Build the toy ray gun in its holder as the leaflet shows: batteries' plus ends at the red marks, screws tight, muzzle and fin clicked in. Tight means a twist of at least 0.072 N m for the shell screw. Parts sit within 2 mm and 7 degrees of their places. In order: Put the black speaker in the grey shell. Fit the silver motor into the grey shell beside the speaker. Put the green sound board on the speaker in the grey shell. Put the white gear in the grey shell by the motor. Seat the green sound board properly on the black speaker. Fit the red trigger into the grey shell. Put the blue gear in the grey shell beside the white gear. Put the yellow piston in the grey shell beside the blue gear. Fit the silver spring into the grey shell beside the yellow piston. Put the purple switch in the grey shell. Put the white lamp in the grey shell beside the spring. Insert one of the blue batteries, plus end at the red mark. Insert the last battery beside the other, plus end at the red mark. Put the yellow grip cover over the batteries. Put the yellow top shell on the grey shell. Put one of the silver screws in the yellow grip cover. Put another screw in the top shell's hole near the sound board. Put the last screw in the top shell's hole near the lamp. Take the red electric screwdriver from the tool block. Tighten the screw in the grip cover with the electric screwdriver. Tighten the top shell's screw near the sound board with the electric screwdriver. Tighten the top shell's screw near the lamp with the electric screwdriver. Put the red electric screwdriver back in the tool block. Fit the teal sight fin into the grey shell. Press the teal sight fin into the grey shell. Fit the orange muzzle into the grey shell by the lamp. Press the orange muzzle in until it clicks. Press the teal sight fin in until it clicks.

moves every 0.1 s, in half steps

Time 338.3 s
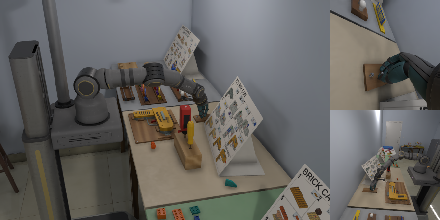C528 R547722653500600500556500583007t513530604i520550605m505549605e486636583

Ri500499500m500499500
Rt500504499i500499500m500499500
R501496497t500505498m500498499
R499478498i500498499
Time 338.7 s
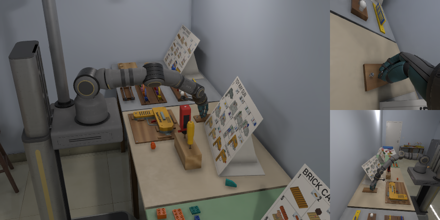C528 R547722653500600500556500583003t513532604i520549605m505547605e486636583

R497458499t500503499
R481446503504496502500i499497499
R460444508507492507500
R431446515513488513500t501502500
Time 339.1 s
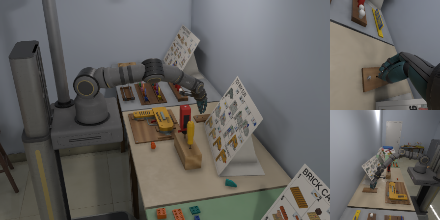C528 R545716653500600501555500584002t512533604i520549605m505546605e485630580

R411448519516486516500
R398454523517484518500
R389462524518482519500e494484451
R384480525517482522500e496502452
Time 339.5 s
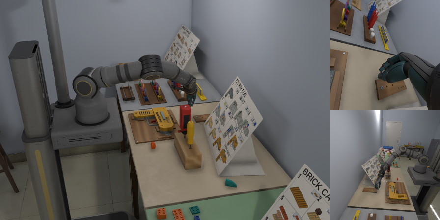C528 R528707658490599510547496588002t513532604i520548605m505546604e484624573

R383494526517482522500
R384512528517482522500
R388522527516482520500
R402524523515484519500
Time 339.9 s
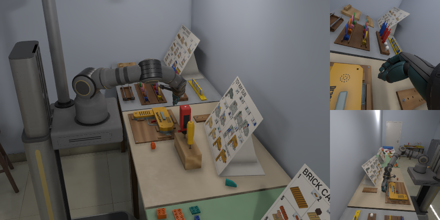C528 R509708663477596518539492592002t513532604i520548605m505546604e484627567

R420520518510486515500
R449512510507492510500t500504499
R475506505
hold
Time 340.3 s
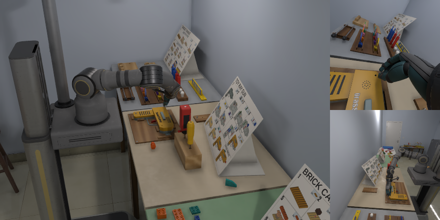C528 R498710665469593521534490594002t513533604i520548605m505546604e484631566

hold
hold
R496504498504502499500
R492506498508502497500
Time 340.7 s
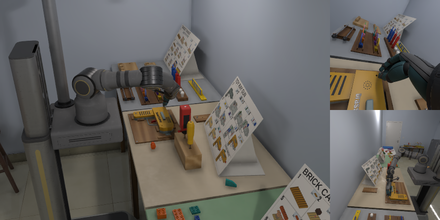C528 R498711665469593521534490593002t513533604i520548605m505546604e484632565

R491508497508502497500
R493508497
R497508499
R500508500
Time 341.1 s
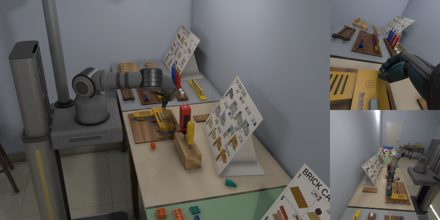C528 R496712665471592525535486593002t513533604i520548605m505546604e484633564

R500506500
R501506497
R501504497m500500501
hold
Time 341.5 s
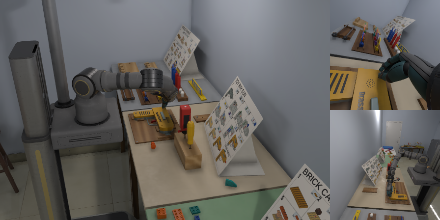C528 R496713665471592525535486593002t513533604i520548605m505546605e484634564

R503502498
R502502499499500498500t500502499
R500500500493500490500i500498499
R494500502487500480500t500501500i500499500
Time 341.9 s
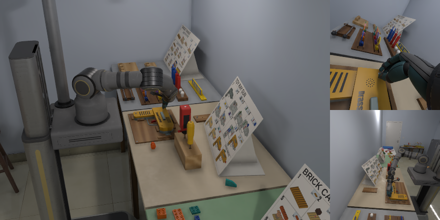C528 R497714665473594523534487593002t512533604i520548605m505546606e485633565

R491498504481500472500
R489498505479500469500t500503499i500498499m500499499
R491498504478500467500i500498499
R493496504480500467500
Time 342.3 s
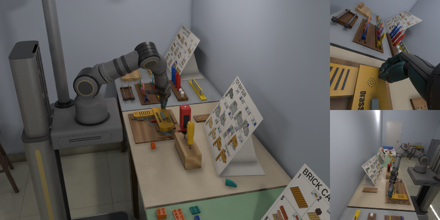C528 R495714666490599511532493594002t512533604i520549605m505546605e480615581

R496496505484500472500t501503499i499497499
R498496504488500479500t501503500i499496500m500498500
hold
Rt501503499i499497499
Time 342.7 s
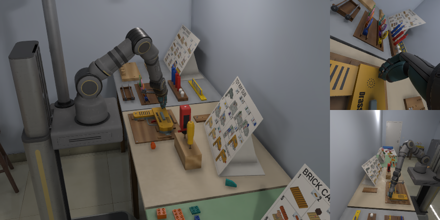C528 R495714666501600505531495595001t512533605i520548606m505545605e472605595

Ri500498499m500500499
Rt500502499m500501500
Rt500501500
Ri499499500
Rt500501500i500499500
Rt500501500i500499500
Rt500499500i500501500m500501500
Rt500498500i500502500m500502500
Ri500503500m500503500
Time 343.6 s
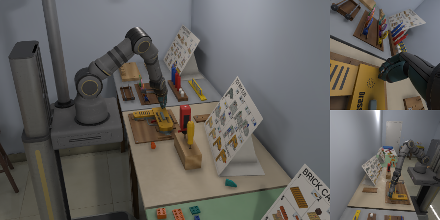C528 R495714666502600504531495595004t512532605i521550606m505546605e471605596

Rt500497500i500503500m500504500
hold
Rt500497500m500503500
Ri500500499
Rt501498500
Ri499499500
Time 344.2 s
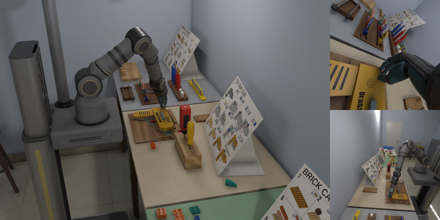C528 R495714666502600504531495595011t513527605i521552605m505551605e471605596

Rm500501500
R502490499
R502474499
R503460498
R508454494
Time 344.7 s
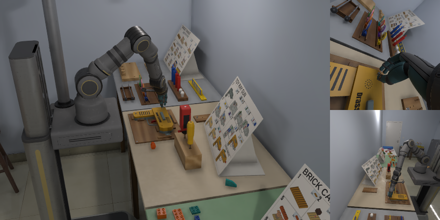C528 R495711666502600504531495595012t513527605i520552606m505552605e470603595

R509462492
hold
hold
R502496499
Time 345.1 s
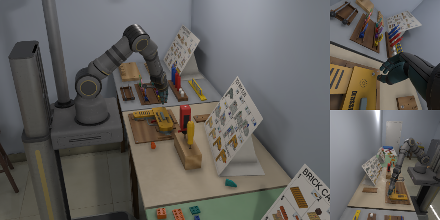C528 R496706665502600504531495595012t513527605i520552606m505552605e470601591

hold
hold
R529486490500506500500t500497500i500502500m500502501
R561476480498510501500i500503500m500503501
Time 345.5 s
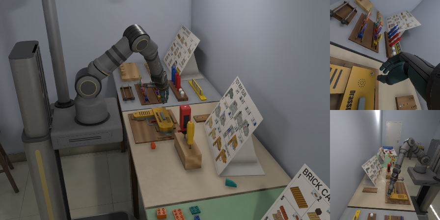C528 R499705665502600504533495594014t513526605i520552606m505553605e470601590

R596466467498516501500m500503500
R616464461498518501500
R626482458497520502500
R630506456497522502500
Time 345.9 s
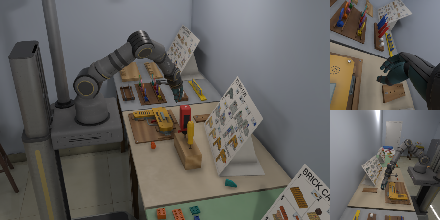C528 R517701658501600502542498590018t513524605i520554606m505555605e474604582

R626536458497522502500
R618556461498522501500
R602562465497518499500
R582556471497514499500
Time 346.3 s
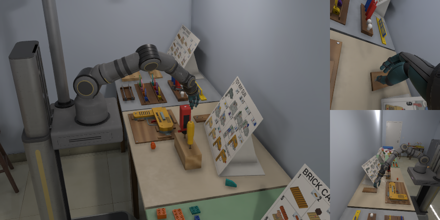C528 R536709652500600501553500585018t513524605i520554606m505555605e481617579

R553538481
R527520489
hold
R502500499500502500500
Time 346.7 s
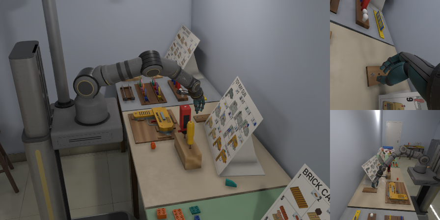C528 R541713650500600500555500584018t513524605i520554606m505555605e483623580

hold
R500498500
hold
R496512501
R491532504
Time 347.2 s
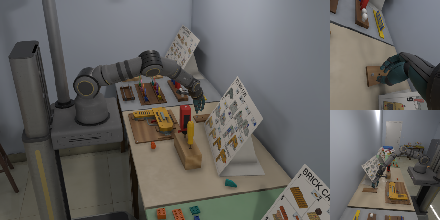C528 R541713650500600500555500583018t513524605i520554606m505555605e483623580

R489548505
R493548504
R496538501
R498520501
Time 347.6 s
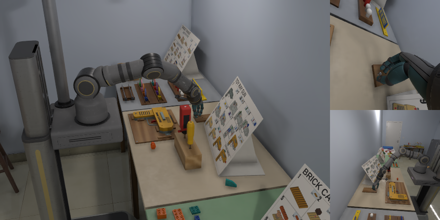C528 R540721651500600500555500583018t513524605i520554606m505555605e484627582

hold
R500502500
Rt500506500i500494500m500495500
hold
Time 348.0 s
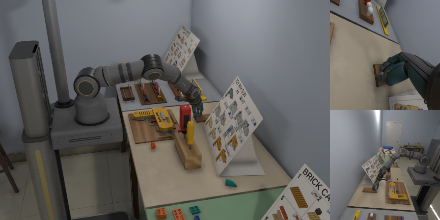C528 R540722651500600500555500583016t513525605i520554606m505554605e484628583

Rt500506500i500494500
Rt500504500i500496500m500495500
Rt500504499i500497499m500498500
Rt500505499i500497499m500498500
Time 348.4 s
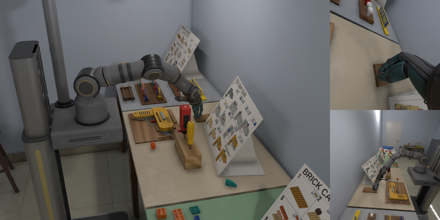C528 R540722651500600500555500583004t513531605i520547606m505549605e484628583

R499488498i500496499m500498499
R499466498t500504499
R489450491498500501500m500497499
R471444479495500503500t500503499i499499499m500498499
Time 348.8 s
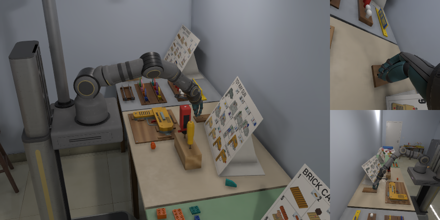C528 R539718651500600500555500583002t513532604i520545605m505548605e484624582

R449444464490500507500t500502500
R429446449485500510500m500499500
R413452438480500513500t500501499
R404458432478500515500i500500501
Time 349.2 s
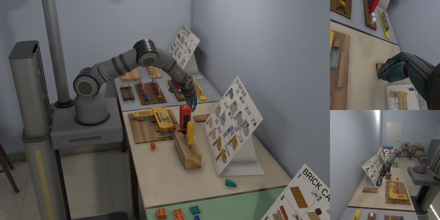C528 R529709644495600493555509583002t513532605i520546605m506549605e478610579

R399472428477500516500
R398488427477500516500
R398504427477500516500t501503500i500498499m500498499
R398516427477500516500e463460496
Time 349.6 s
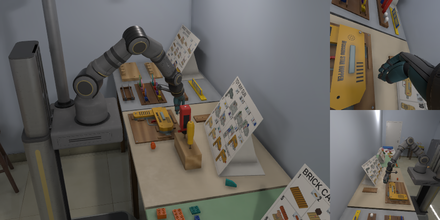C528 R514706633489598482554522581003t513532604i520546606m506548606e469598578

R405522434478500515500e471470500
R419524441482500512500m500499499e478478503
R440518458488500511500t500502499i499500500e485486506
R467510476i500500501e491492504
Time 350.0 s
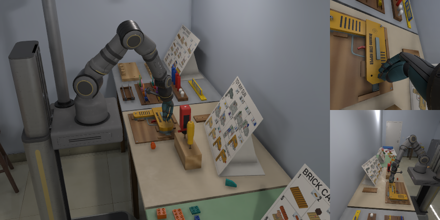C528 R497709622481594470552535578002t513532605i520546605m506548605e465593578

Re497498502
R498500497498500501500t499501500i500499500
hold
Ri500499499
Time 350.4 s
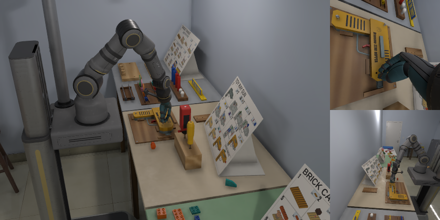C528 R495710620480593469551537577003t513531605i520546606m506548605e464593579

R500500500
R496504501502500496500t500502499
R491508501504498495500
R491510501504498495500
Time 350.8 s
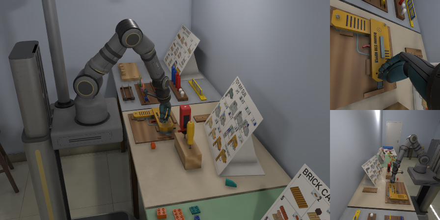C528 R495710621481593470552536578003t513532605i520546605m506548605e464592580

R494510502
R498508501t501502500
R500508500501500497500
R502508499t501503499
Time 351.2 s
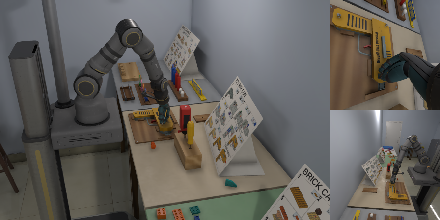C528 R494712621483594471552534578003t513532605i520546605m506548605e464593581

R502506499
R500504500t500502499
R500502500
R501502502
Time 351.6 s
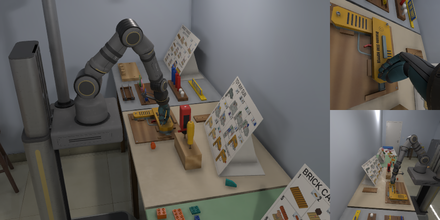C528 R494713621483594471552534578002t513532604i520546606m506548605e464593583

R503502501503500501500t500503499i499498499
R501500497511500495500
R498500494520500487500
R495498489528500481500t500504499m500498500
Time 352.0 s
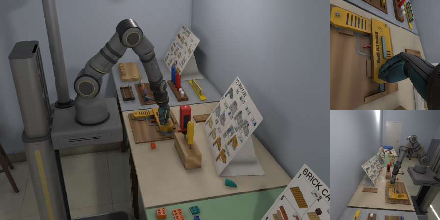C528 R494713621486596475553528580002t513532604i520545605m506548605e464593582

R493498490531500479500
R493498490534500479500
R493500490533500480500e504502495
R496502491527500482500t499503499i500499500
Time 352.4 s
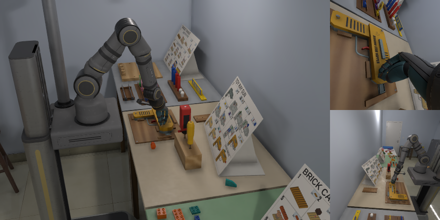C528 R494713620496600491555509583002t513533604i520545605m506548606e463592581

R497502492520500487500t499502499m500499499
R498502494t499501500
Rt500501500i500499500
hold
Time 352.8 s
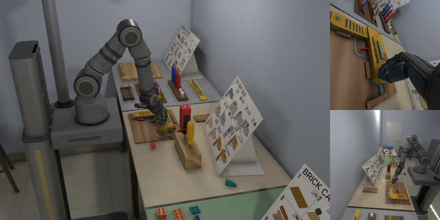C528 R493714620504600502555496583002t513532605i520545605m506548605e464593580

Ri500501500
hold
R500500500
Rt500501500i500499500m500499500
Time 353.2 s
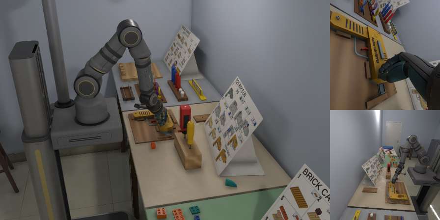C528 R493714620504600502555496583003t513532605i520546605m506548605e464593580

Rt500499500i500499500m500499500
Ri500501500m500501500
Rt500498500i500502500m500502500
Rt500498500i500503500m500503500
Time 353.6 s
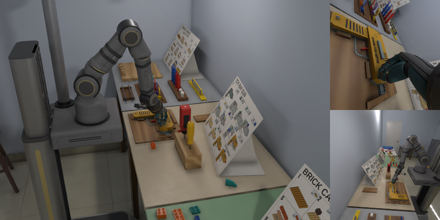C528 R493714620504600502555496583005t513530605i520547606m506549605e464593580

Rt500497500i500503500m500504500
Rt500496500i500505500
Rm500501500
hold
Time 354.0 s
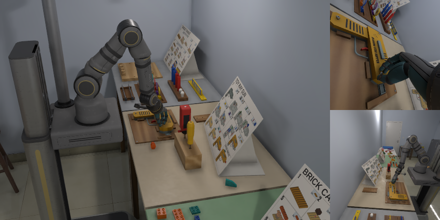C528 R493714620504600502555496583013t513527605i520551605m506553605e464593580

hold
R502492499
R502476499
R502462496
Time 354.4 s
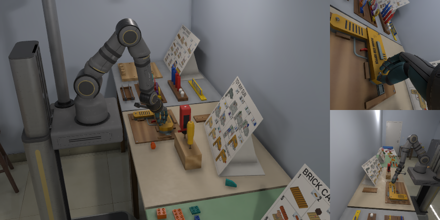C528 R493713620504600502555496583014t513526605i520553606m506552605e463592580

R506454494
R507462493
R506476494
hold
